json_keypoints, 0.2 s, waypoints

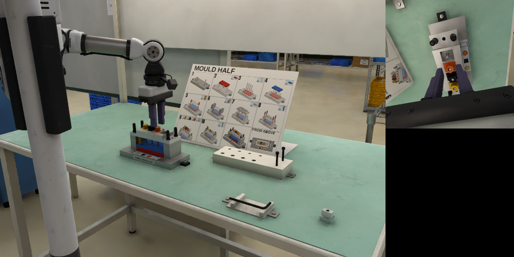R 681 -21 124, 1 0 -100, -98 18 -1, 26. Base. Camera -283 -599 452, 86 41 -30, 42 -91 -2
{"arm": {"points": [679.4, -21.4, 243.7, 703.5, -25.6, 124.0, 658.2, -17.3, 123.5]}, "base": [0.0, 0.0, 0.000]}

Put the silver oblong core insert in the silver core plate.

{"arm": {"points": [665.1, -61.6, 264.3, 698.4, -63.7, 144.7, 634.6, -59.4, 144.0]}}
